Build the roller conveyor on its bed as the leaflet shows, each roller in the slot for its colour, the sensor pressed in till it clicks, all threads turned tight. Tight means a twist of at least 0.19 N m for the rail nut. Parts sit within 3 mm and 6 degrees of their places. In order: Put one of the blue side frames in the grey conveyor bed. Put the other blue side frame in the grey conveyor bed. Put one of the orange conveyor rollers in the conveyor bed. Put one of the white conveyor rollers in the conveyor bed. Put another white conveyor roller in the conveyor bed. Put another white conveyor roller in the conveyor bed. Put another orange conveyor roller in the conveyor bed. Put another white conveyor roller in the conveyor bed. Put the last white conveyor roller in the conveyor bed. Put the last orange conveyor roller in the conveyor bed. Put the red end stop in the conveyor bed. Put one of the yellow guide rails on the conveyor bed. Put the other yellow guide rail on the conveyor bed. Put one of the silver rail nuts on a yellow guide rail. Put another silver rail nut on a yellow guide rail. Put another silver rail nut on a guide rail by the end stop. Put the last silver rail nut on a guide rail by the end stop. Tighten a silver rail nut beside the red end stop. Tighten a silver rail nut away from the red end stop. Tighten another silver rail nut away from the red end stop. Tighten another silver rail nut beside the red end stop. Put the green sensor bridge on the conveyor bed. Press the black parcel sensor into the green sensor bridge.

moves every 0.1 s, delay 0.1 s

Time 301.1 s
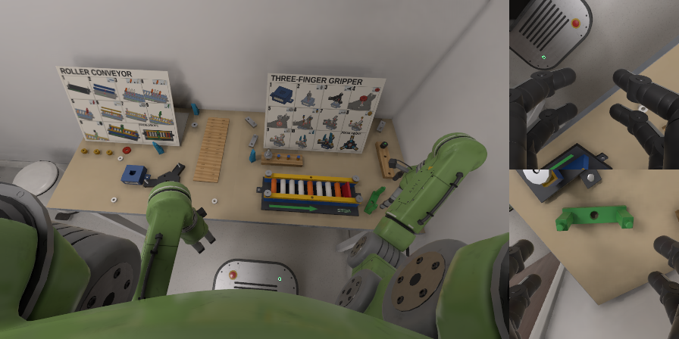C562 R616671314500600499557500582105t518439647i518560647m482561647r482439647e569635260 L460666280500600500433500574031t518524646i518476646m482477646r482523646e444623207

hold
hold
hold
hold
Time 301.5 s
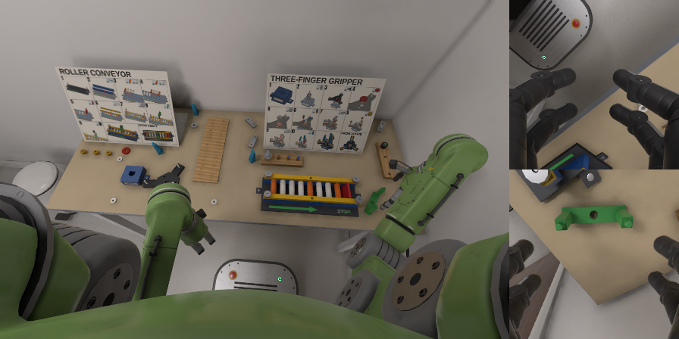C562 R616670314500600500557500582105t518439647i518560647m482561647r482439647e569635260 L460666280500600501433499574031t518524646i518476646m482477646r482523646e444622207

hold
hold
R499498500
R498498500
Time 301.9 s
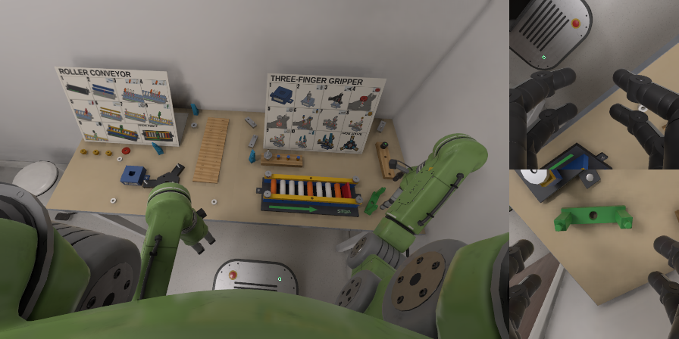C562 R616671314500600500557500582105t518439647i518560647m482561647r482439647e569635259 L460666280500600500433500574031t518524646i518476646m482477646r482523646e444622206

R497512501500499500500e498503498
R497527503
R498532503501499500500
R499527502
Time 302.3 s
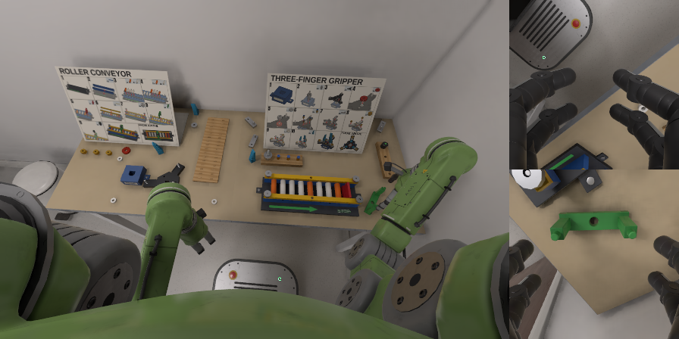C562 R615677315500600499556501583105t518439647i518561647m482561647r482439647e568636259 L460666280500600500433500574031t518524646i518476646m482477646r482523646e444622207

R500516500
hold
hold
hold
